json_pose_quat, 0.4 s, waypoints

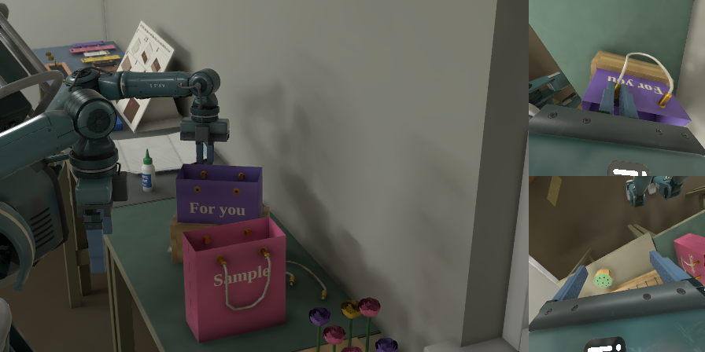R 273 -354 1259, 0 0 -100, 0 100 0, 110. L 439 400 1053, -3 -14 -99, 98 -18 0, 10. Base. Camera 420 -1531 1884, 8 91 -40, 100 -8 0
{"right": {"position": [0.273, -0.354, 1.259], "rotation": [0.000, 0.000, 1.000, 0.000], "gripper": 0.110}, "left": {"position": [0.439, 0.400, 1.053], "rotation": [0.044, 0.768, 0.637, -0.055], "gripper": 0.010}, "base": [0.000, 0.000, 0.000]}

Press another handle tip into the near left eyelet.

{"right": {"position": [0.273, -0.353, 1.259]}, "left": {"position": [0.439, 0.401, 1.053], "rotation": [0.045, 0.768, 0.637, -0.054], "gripper": 0.000}, "base": [0.000, 0.001, 0.001]}
